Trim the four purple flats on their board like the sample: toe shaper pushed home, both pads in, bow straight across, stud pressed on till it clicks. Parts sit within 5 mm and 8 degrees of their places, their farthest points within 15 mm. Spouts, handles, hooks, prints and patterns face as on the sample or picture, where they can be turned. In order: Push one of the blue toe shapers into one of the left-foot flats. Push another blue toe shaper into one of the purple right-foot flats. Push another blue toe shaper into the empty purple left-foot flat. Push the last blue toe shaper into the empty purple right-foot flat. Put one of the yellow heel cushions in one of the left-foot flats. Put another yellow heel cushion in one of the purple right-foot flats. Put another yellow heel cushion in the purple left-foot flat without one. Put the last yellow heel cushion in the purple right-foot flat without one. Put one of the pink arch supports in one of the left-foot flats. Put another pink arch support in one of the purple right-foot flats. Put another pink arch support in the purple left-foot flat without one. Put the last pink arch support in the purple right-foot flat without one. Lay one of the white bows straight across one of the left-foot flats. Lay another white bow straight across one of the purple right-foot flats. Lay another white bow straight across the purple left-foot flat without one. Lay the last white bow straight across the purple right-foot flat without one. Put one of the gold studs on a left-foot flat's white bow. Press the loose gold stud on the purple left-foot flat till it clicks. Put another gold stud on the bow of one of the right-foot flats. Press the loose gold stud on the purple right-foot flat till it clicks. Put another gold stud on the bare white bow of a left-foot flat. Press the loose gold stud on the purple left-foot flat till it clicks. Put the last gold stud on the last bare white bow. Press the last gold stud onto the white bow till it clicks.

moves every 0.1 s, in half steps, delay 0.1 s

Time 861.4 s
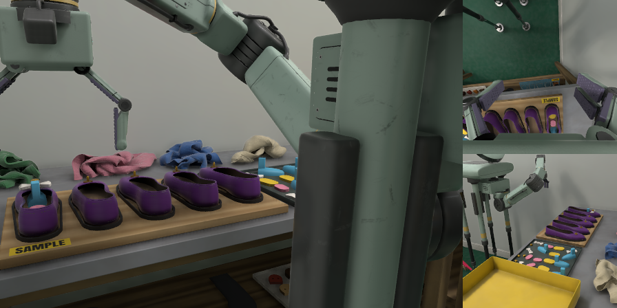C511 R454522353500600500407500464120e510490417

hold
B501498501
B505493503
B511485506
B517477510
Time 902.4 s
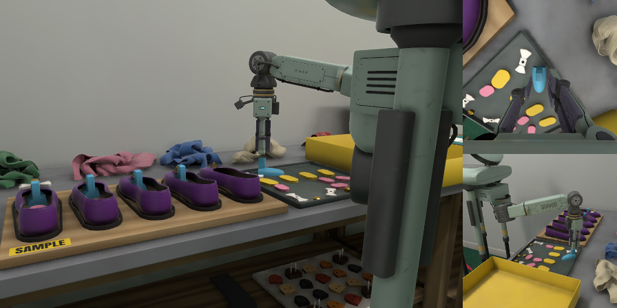C511 R523553528500600500514500599030e591509471

R502522498
R502530498
R502528500
R502522500
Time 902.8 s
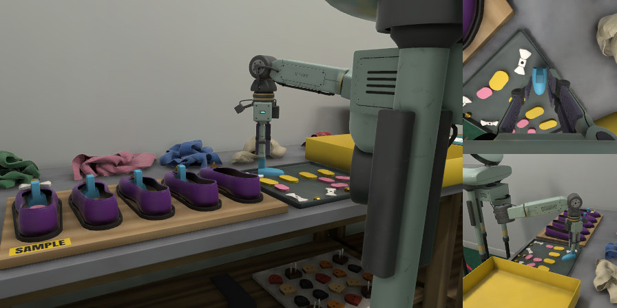C511 R524557528500600500514500599030e593511471

R500514500500500500480
R500508500
hold
R500502500
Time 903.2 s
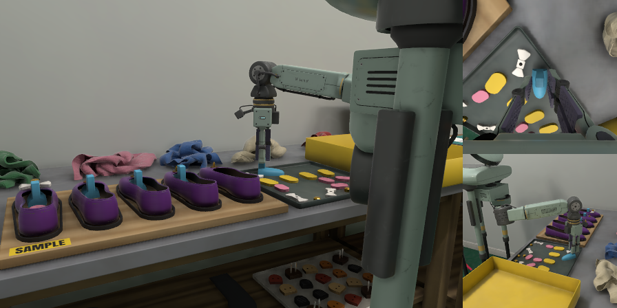C511 R524560528500600500514500599022e593512471

hold
hold
hold
R500500500500500500494
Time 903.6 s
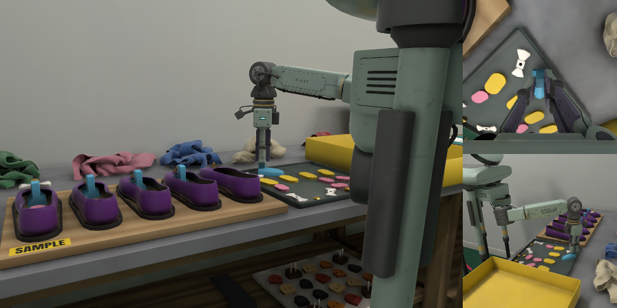C511 R524560528500600500514500599015e593512471

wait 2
R500488500
R500474500
R500464500
R500466500500494500500
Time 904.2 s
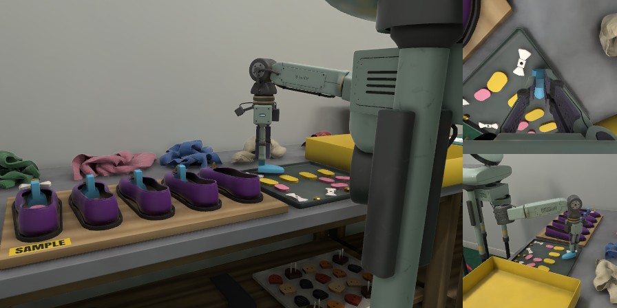C511 R524556528500600500514500599015e592510471

R500480500498456500500
R500492500498412500500
R500500500500390500500
R500500500500386500500
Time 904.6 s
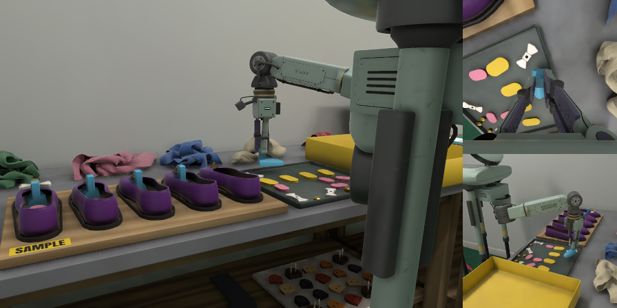C511 R524553528500600500464500593015e592511472

R500500500500386500500
R498500498500390500500e500502500
R495494486500424500500e503482494
R491484473500458500500e505476491
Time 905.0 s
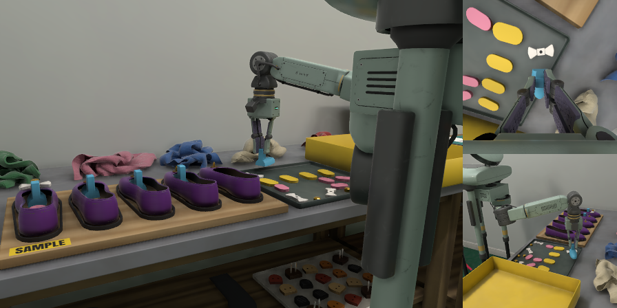C511 R523553527500600500412500547015e592511471

R484472453500470500500
R476466438500466500500
R473462430500462500500
R473460428498460500500
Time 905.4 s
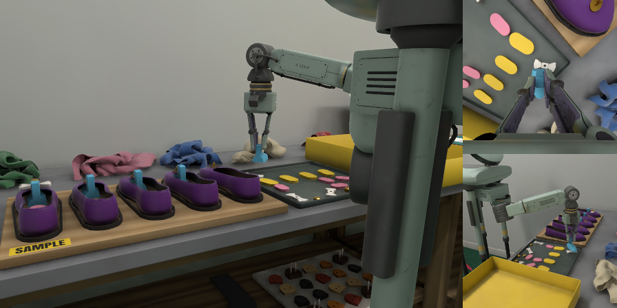C511 R519546515500600501403500524015e594507469

R475460428498462500500
R475462430498464500500
R473470428498462498500
R471480424498462498500
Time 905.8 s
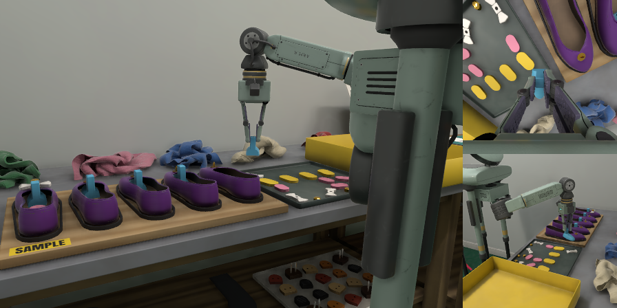C511 R514538500500600500400500497015e594504468

R470490420500460500500
R470494420498462500500
R470496420498462500500
R471500424498462500500
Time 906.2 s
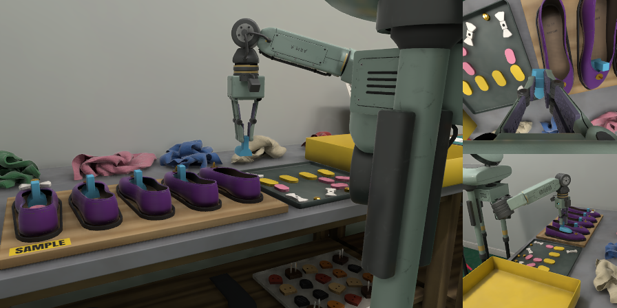C511 R507537484500600500405500470015e592504469

R472508438500468500500
R476518456498474500500
R480526480498484500500
R486530497
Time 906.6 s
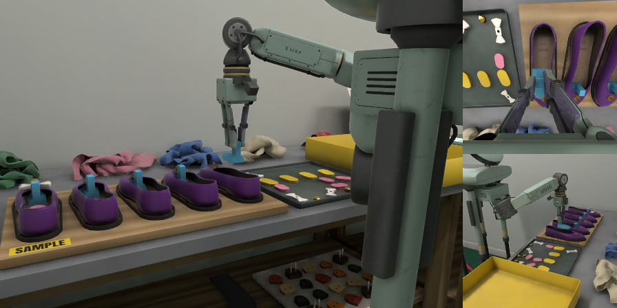C511 R503540474500600500412500452015e589506471

R492520505
hold
hold
hold
hold
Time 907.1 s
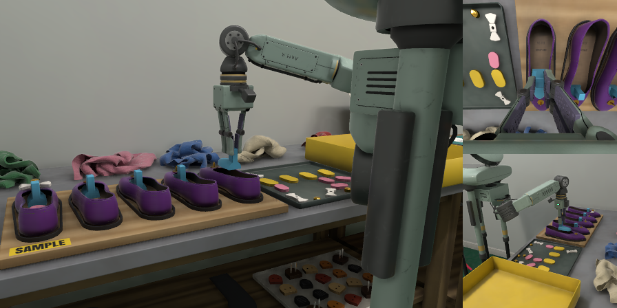C511 R502543475500600500412500452015e588507471

R500512502
R498526504
R498540504
R498546504
R493540513
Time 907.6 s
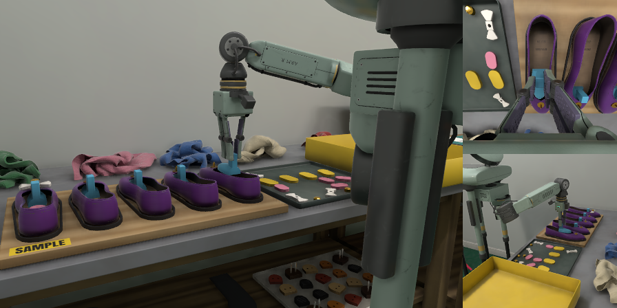C511 R501548476500600500412500452015e589511473

R486528521
R481516532
R477506536
R476500538
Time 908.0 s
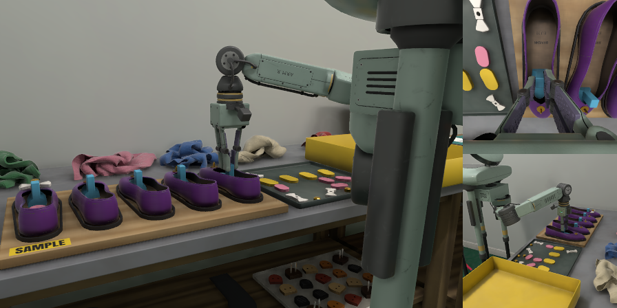C511 R498554481500600500412500452015e585513474

R475498536
R479498534
R483500528
R489500515
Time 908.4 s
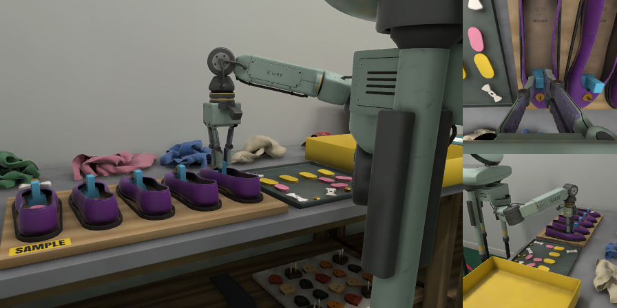C511 R494554488500600500412500452015e580513475

hold
hold
hold
R500500502500500500510
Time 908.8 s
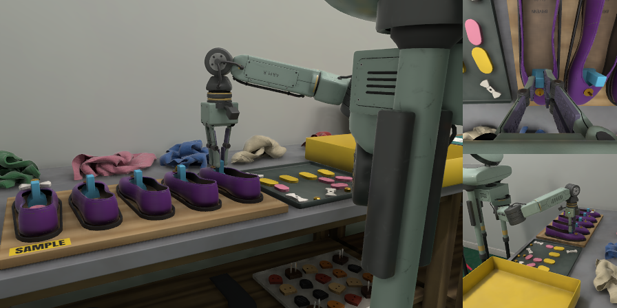C511 R493554489500600500412500452015e580513475

hold
R500500500
hold
hold
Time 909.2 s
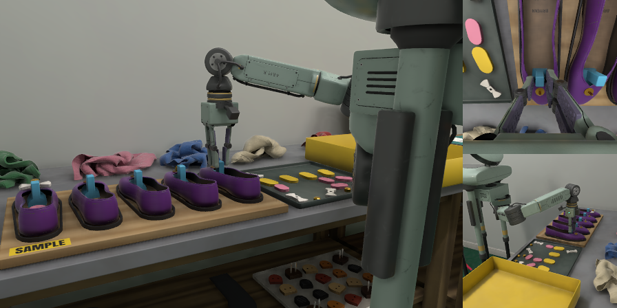C511 R493554489500600500412500452025e580513475

hold
R500492500
R502476500
R511468505500506500540
R523470512500514500540
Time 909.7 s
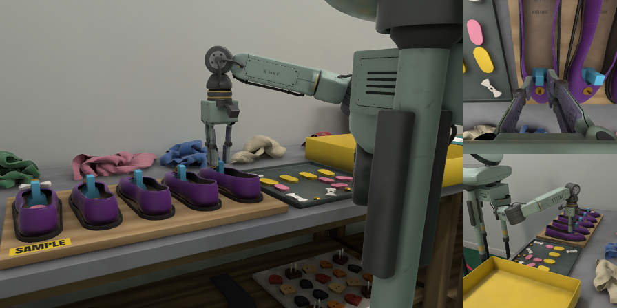C511 R493551489500600500412500452025e580511475

R540480520500524500540
R553490527500534500540e543488486
R559498529500538500535e551490483
R561502530500540500500
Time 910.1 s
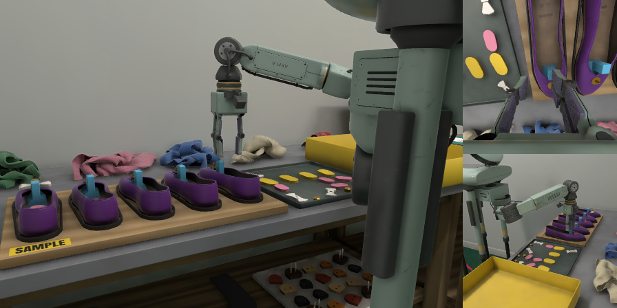C511 R502547494500600500405500470052e588509472

R559506529500538500500
R559506531500538500500
R561506530500540500500
R561508530500540500500
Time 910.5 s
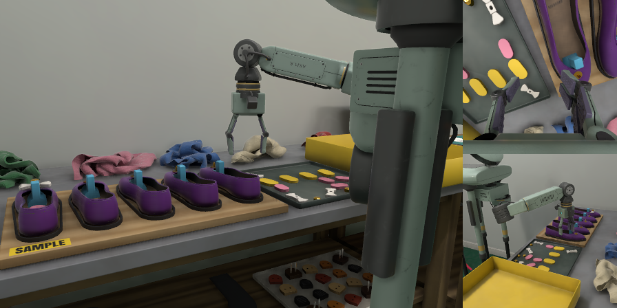C511 R514548500500600500400500497074e598509469

R561510530500540498500
R561508530500538498500
R561508530500538500500
R561508530500540500500
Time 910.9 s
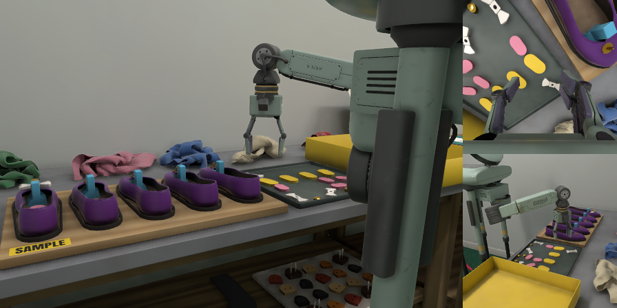C511 R527550506500600500403500525074e606509465

R561508530500540500500
R557508529500538500500
R559508531500538500500
R561508530502540498500
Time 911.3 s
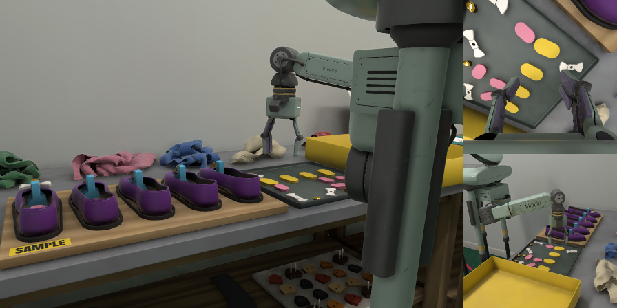C511 R539551512500600500414500551074e612510461

R561508530502540498500
R561510530500538500500
R561510530500538500500
R559508529500538500500
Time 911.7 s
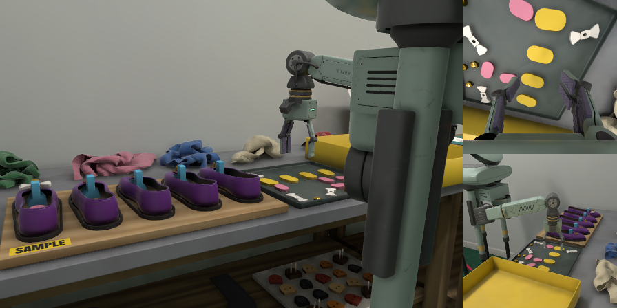C511 R552553519500600500431500573074e617510457

R559506529500538500500
R561508530500538500500
R559516529500538500500
R557524527502534498500
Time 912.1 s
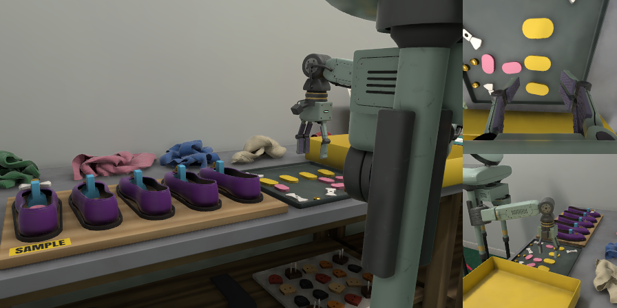C511 R564555525500600499454500589074e620511455

R544530522502522498500
R531532513500512500500
R517526506
hold
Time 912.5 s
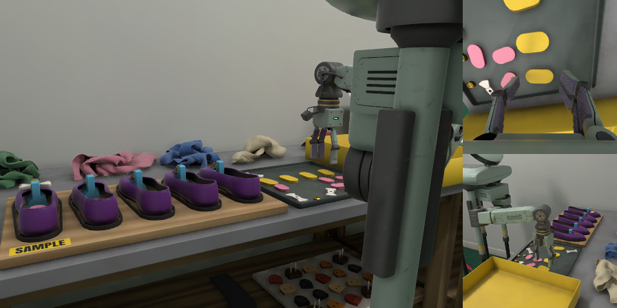C511 R572561528500600499467500594074e622514454

hold
hold
R500500500
hold
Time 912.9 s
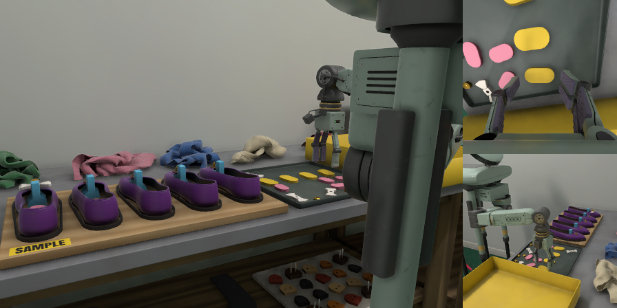C511 R573562528500600500467500594074e622514454

hold
R500512500500500500496
R500524500
R500530500500498500500
R500528498
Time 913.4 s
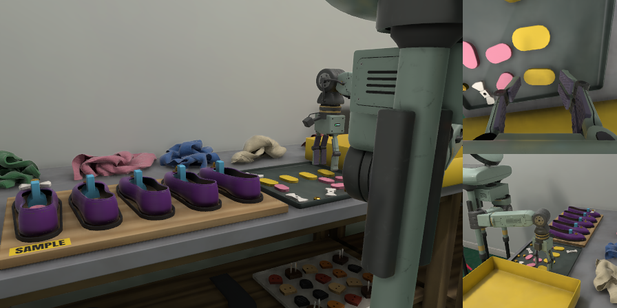C511 R573566528500600500467500594070e623516454

R500522498
R500516500
R500508502
R500504500
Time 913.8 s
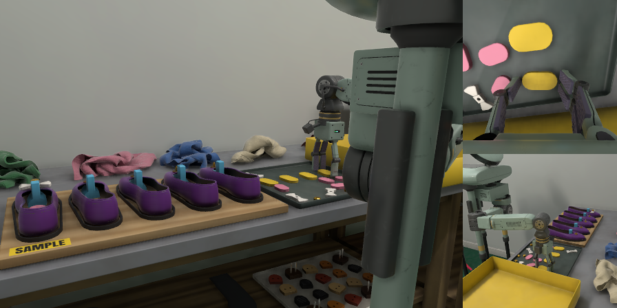C511 R573569528500600500466500594070e623518454

hold
R500500500500500500490
hold
hold
hold
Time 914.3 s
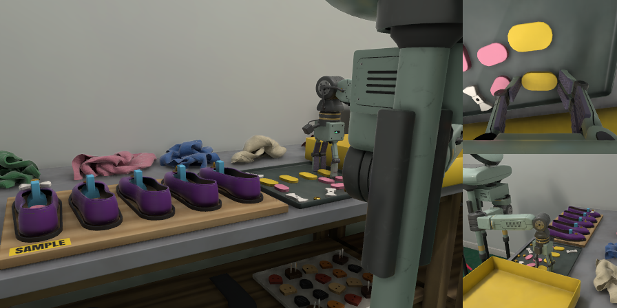C511 R573569528500600500466500594064e623518454

hold
hold
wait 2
R500484500
R498466498
